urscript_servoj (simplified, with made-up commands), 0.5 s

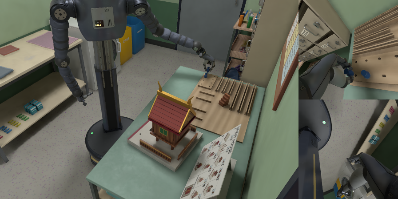R joints -6 13 -100 25 -82 31 -103, -157 -171 625, -63 68 -39, -27 -65 -71, 96, tips 15 -12 123, 21 106 124, 4 106 125, -13 107 122, -28 104 102. L joints -34 30 53 69 31 -36 23, 119 771 893, 3 6 -100, -30 -95 -6, 16, tips 15 -29 124, 24 -60 126, 6 -61 125, -10 -41 57, -22 -41 52. Torso joints 910. Base. Camera 1463 -147 1821, -75 24 -62, 30 95 1
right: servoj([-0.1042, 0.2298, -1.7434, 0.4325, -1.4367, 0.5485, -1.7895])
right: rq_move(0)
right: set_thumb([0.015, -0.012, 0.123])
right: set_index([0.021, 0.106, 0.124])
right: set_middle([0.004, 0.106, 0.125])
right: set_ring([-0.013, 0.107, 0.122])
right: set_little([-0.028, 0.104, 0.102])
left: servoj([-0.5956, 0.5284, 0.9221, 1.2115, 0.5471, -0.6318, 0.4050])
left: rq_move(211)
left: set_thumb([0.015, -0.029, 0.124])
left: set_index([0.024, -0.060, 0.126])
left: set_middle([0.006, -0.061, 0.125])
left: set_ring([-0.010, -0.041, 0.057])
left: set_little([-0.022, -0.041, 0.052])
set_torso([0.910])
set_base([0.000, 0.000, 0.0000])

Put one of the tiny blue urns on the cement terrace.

right: servoj([-0.1033, 0.2324, -1.7449, 0.4373, -1.4381, 0.5482, -1.7863])
left: servoj([-0.7421, 0.4803, 0.9000, 1.5382, 0.6287, -0.7089, 0.3464])
left: rq_move(251)
left: set_thumb([0.017, -0.046, 0.119])
left: set_index([0.022, -0.051, 0.123])
left: set_middle([0.006, -0.054, 0.122])
left: set_ring([-0.010, -0.043, 0.055])
left: set_little([-0.021, -0.042, 0.051])
set_base([0.000, 0.000, -0.0001])
